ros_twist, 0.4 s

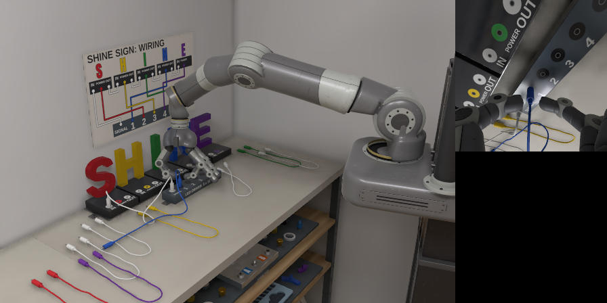R 723 -109 60, -5 20 -98, -98 -22 1, 23, tips 0 -24 158, 30 123 159, 0 22 160, -30 123 159. Base. Camera 57 1248 804, 31 -86 -40, -94 -34 -1

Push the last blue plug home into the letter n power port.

twist: {linear: {x: 0.006, y: 0.016, z: 0.173}, angular: {x: 0.04, y: -0.01, z: 0.12}}
gripper: {position: 0.022}
thumb: {thumb_x: 0.000, thumb_y: 0.006, thumb_z: -0.001}
index: {index_x: 0.000, index_y: 0.000, index_z: 0.000}
middle: {middle_x: 0.000, middle_y: -0.005, middle_z: -0.001}
ring: {ring_x: 0.000, ring_y: 0.000, ring_z: 0.000}
cmd_vel: {linear: {x: 0.000, y: 0.000}, angular: {z: 0.000}}
